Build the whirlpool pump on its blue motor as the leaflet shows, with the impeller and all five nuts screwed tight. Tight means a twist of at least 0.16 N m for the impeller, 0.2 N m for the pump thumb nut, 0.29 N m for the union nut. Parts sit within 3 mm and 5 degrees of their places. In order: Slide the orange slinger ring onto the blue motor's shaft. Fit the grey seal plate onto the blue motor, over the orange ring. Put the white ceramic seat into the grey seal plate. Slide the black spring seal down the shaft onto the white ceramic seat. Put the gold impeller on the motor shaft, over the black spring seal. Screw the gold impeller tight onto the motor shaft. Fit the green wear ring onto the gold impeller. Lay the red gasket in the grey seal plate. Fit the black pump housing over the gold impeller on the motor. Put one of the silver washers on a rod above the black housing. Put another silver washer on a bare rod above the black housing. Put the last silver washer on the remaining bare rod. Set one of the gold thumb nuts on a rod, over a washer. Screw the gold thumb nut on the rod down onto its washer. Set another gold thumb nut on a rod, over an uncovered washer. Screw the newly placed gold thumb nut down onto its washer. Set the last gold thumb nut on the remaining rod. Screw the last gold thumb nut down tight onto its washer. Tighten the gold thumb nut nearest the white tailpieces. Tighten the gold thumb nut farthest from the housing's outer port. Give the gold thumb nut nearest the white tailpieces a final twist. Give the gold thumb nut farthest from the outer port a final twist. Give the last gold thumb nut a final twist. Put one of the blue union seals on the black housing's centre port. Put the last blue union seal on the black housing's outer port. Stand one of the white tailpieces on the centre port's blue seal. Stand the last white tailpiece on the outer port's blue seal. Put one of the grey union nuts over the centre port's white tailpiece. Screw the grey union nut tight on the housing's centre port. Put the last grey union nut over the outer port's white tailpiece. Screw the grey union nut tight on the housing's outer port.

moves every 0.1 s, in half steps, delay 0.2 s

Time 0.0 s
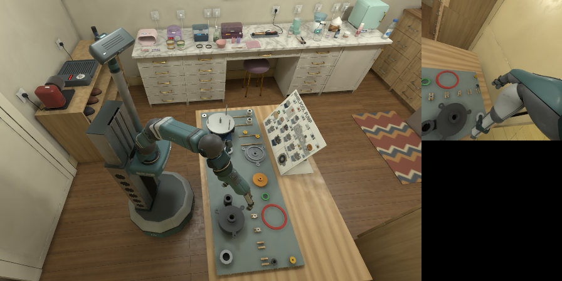C552 R525678333500600500574500433096t515488623i521606624m504606625e443667402

hold
R488498505
R468498512500502500500
R444496521500506500500
R425494527500506500500
R417492531500508500500
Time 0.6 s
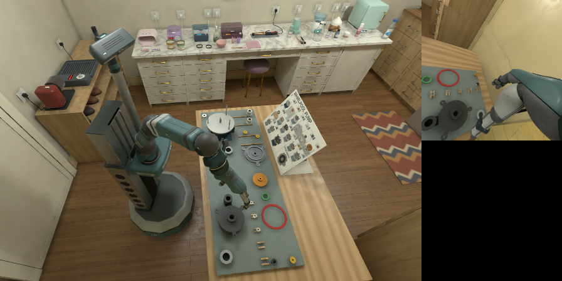C552 R520678334500600500573500432096t515488623i521606624m504606625e439664405

R413492532500508500500
R412494530501508501500
R416494529501510501500
R431494524500508500500
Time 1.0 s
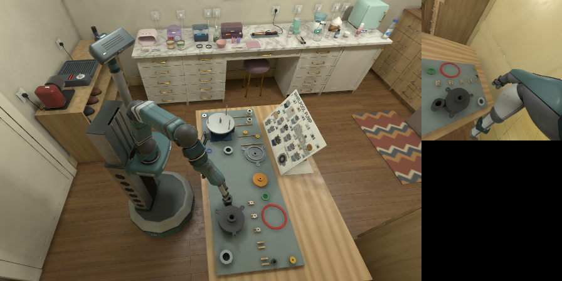C552 R502677341500600499569499428096t515488623i521606624m504606625e423656418

R448496517500506500500
R467498508501504501500
hold
hold
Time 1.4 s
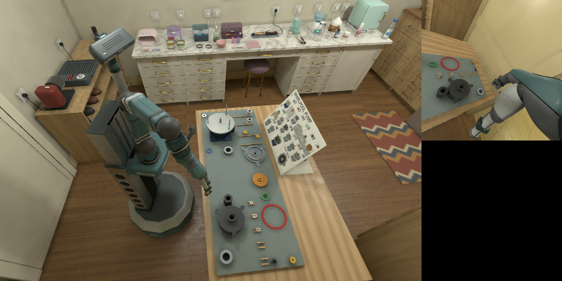C552 R490676346501600499565499424096t515488623i521606624m504606625e412653429

hold
hold
hold
B500500503
B500500509
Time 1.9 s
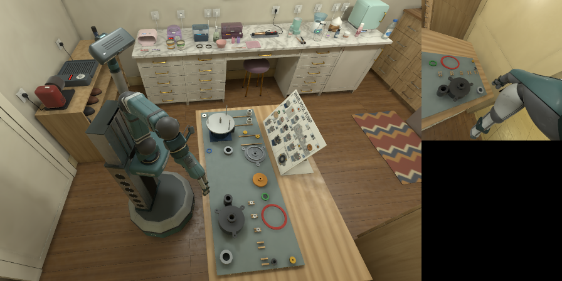C552 R488676346500600500565500424096t515488623i521606624m504606625e412653430

B500500516
B500500521
R501500501 B500500527
B500500533
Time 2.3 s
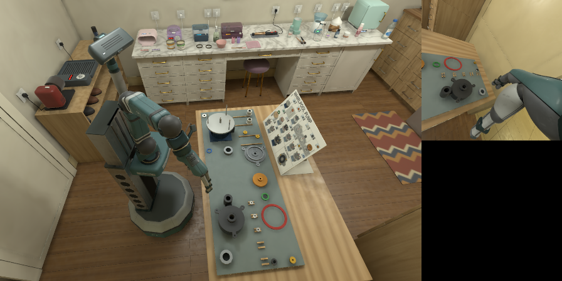C552 R491676349500600500567500426096t515488623i521606624m504606625e412653430

B500500538
B500500543
B500500548
B500500553
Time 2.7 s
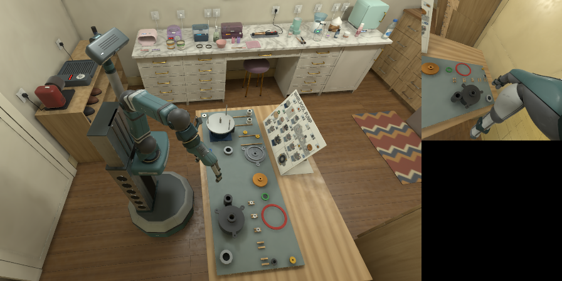C552 R500676360500600500575500434096t515488623i521606624m504606625e413653432

B500500558
B500500561
B500500565
R501500501 B500500569
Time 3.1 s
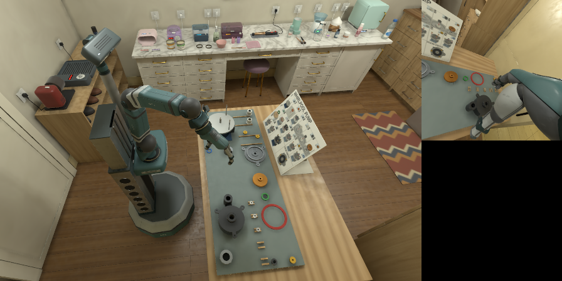C552 R509676376500600500583500445096t515488623i521606624m504606625e413653435

B500500573
B500500576
B500500578
B500500580
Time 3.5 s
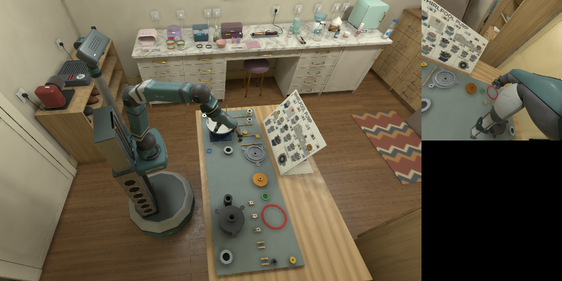C552 R521676406500600500594500466096t515488623i521606624m504606625e413653440

B500500582
B500500584
R499500501 B500500585
B500500585
